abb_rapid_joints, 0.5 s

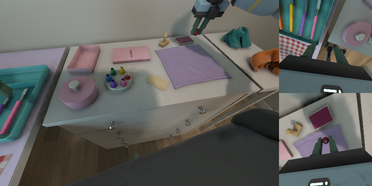R joints 136 53 -83 71 85 -97 32, 639 -441 911, 18 -4 -98, -25 -97 -1, 22. L joints 146 54 -82 113 -70 107 -117, 453 260 957, 1 0 -100, 0 -100 0, 60. Torso joints 252. Base. Head -18 55. Camera 229 -22 1141, 55 -18 -82, -31 -95 0
T_ROB_R: MoveAbsJ [136.1,52.5,-82.8,70.5,85.2,-96.8,31.8], vmax, fine, tool0;
T_ROB_R: g_MoveTo 21.6;
T_ROB_L: MoveAbsJ [145.8,54.4,-81.8,113.3,-69.9,107.0,-117.1], vmax, fine, tool0;
T_ROB_L: g_MoveTo 60.1;
Set_torso [252.1];
Set_base [0.0,0.0,0.0];
Set_head [-18.0,55.0];

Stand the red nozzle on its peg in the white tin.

T_ROB_R: MoveAbsJ [136.4,51.0,-82.2,87.1,88.1,-98.5,48.7], vmax, fine, tool0;
T_ROB_R: g_MoveTo 18.6;
